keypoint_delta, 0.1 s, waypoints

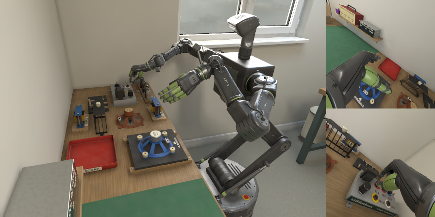R -193 543 1329, -46 89 -1, -86 -45 -22, 0, tips 15 36 125, 16 57 126, 7 44 66, -10 41 59, -22 40 54. L 22 375 837, -77 56 31, 36 -1 93, 96, tips 15 12 123, 21 -106 124, 4 -106 125, -13 -107 122, -28 -104 102. Base. Camera 698, 1 49 87, 100 -2 0

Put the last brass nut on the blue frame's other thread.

R574503436531511493533517483t500507498i501493498m500500500r500500500l500499501 L500501500 B501500500
